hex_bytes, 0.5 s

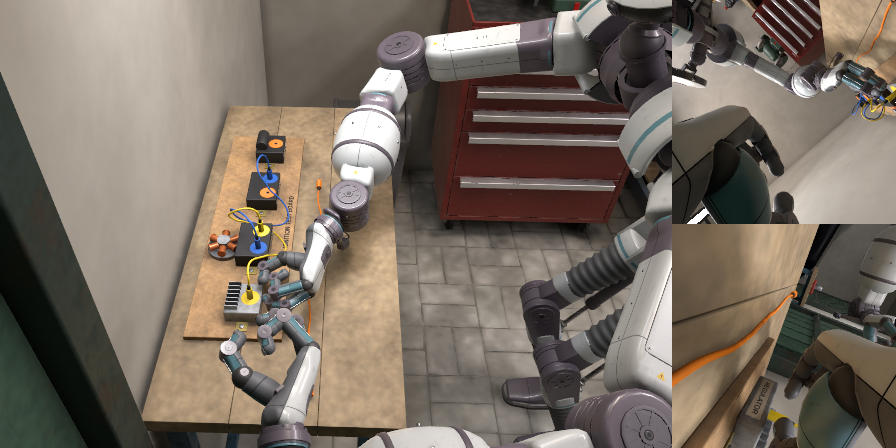R -143 910 780, -94 25 -22, 23 0 -97, 13, tips 24 34 134, 26 82 135, 9 53 88. L -122 699 538, -68 -24 69, -72 0 -70, 11, tips 24 -36 133, 26 -80 135, 9 -54 92. Base. Camera 972, 1 68 73, 100 -1 0

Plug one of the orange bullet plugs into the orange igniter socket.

645815404831849823E8B7FF8137FF80080080080080881E7DD8267C38027DF7EBE83800800800800800800800800800800800800
